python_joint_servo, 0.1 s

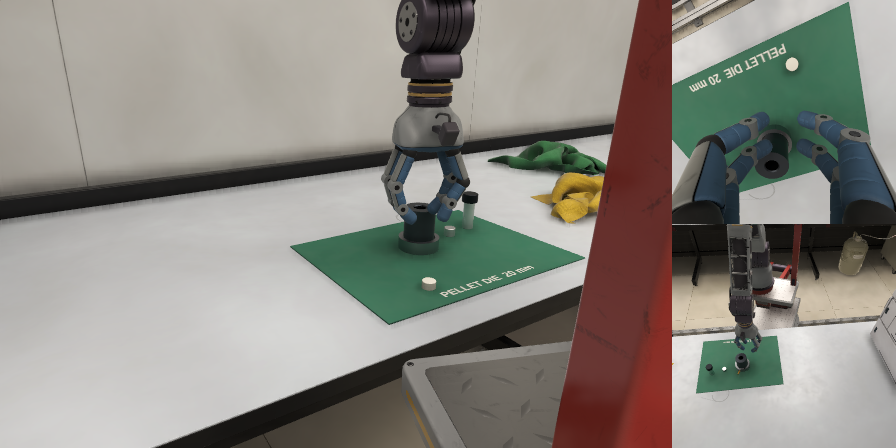R joints -11 26 125 -1 29 -78, 731 82 87, 1 0 -100, 0 100 0, 30, tips 18 -23 147, 18 23 146, -18 23 147, -18 -22 147. Torso joints 356. Base. Camera 113 318 298, 93 -16 -34, -17 -99 0
arm.servo_j([-0.191, 0.447, 2.190, -0.011, 0.499, -1.370])
arm.gripper.move(0.030)
arm.move_thumb(0.018, -0.023, 0.147)
arm.move_index(0.018, 0.023, 0.146)
arm.move_middle(-0.018, 0.023, 0.147)
arm.move_ring(-0.018, -0.022, 0.147)
torso.move(0.356)
base.move(0.000, 0.000, 0.000)

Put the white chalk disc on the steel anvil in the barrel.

arm.servo_j([-0.234, 0.453, 2.309, -0.010, 0.377, -1.327])
arm.move_index(0.018, 0.024, 0.146)
arm.move_ring(-0.018, -0.023, 0.147)
